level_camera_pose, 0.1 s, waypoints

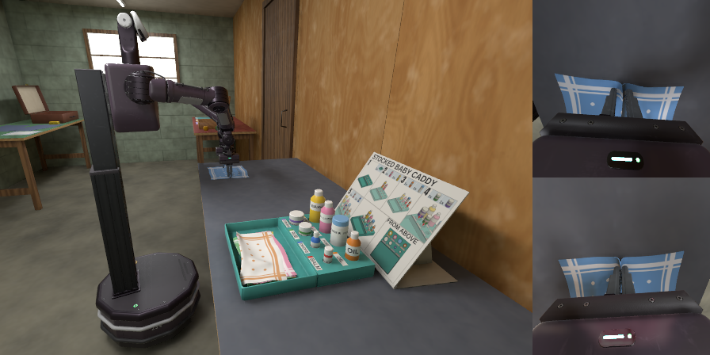R -204 480 1467, 1 100 1, -96 1 -27, 2. L -255 480 1655, 0 100 0, 96 0 27, 16. Base. Camera 493, 0 32 95, 100 -1 0
R449620617501600501404501473002 L436620664500600500596500527016 B500500500

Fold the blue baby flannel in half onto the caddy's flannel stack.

R449620617500600500403500474000 L436620664501600500596499527012
